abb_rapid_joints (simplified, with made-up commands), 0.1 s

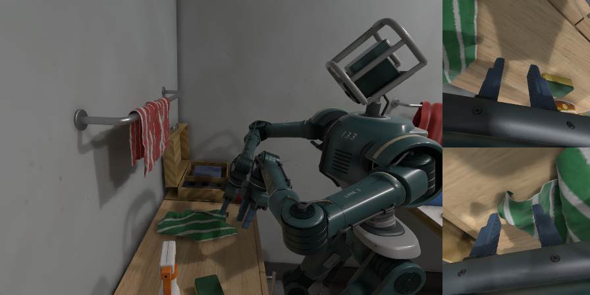R joints 78 36 -99 108 56 -78 93, 470 -132 41, 32 -8 -94, 24 97 0, 44. L joints 74 25 -84 116 57 -102 107, 417 66 114, 33 12 -94, -35 94 0, 32. Torso joints 391. Base. Camera 513 781 585, -2 -95 -30, -100 1 3
T_ROB_R: MoveAbsJ [78.4,35.7,-99.1,108.2,55.9,-78.1,92.9], v10, fine, tool0;
T_ROB_R: g_MoveTo 44.3;
T_ROB_L: MoveAbsJ [74.2,24.6,-83.8,116.3,57.1,-102.4,107.4], v10, fine, tool0;
T_ROB_L: g_MoveTo 32.4;
Set_torso [390.7];
Set_base [0.0,0.0,0.0];

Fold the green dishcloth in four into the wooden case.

T_ROB_R: MoveAbsJ [76.7,35.3,-99.8,107.1,54.1,-76.8,93.1], v100, fine, tool0;
Set_base [-0.2,-0.1,0.0];
